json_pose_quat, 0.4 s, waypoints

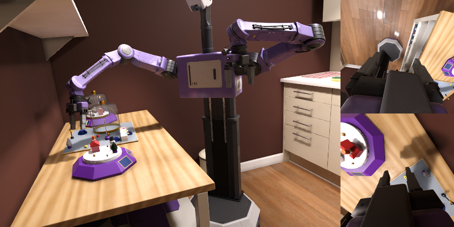R 623 -489 146, 25 7 -97, 25 -97 0, 45. L 361 249 303, 0 0 -100, 71 -71 0, 94. Base. Camera 1391 497 459, -84 -49 -24, -48 87 -10
{"right": {"position": [0.623, -0.489, 0.146], "rotation": [0.019, -0.984, -0.124, -0.127], "gripper": 0.045}, "left": {"position": [0.361, 0.249, 0.303], "rotation": [0.000, 0.924, 0.383, 0.000], "gripper": 0.094}, "base": [0.000, 0.000, 0.000]}

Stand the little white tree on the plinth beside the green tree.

{"right": {"position": [0.599, -0.621, 0.113], "rotation": [0.000, -0.982, 0.005, -0.189]}}
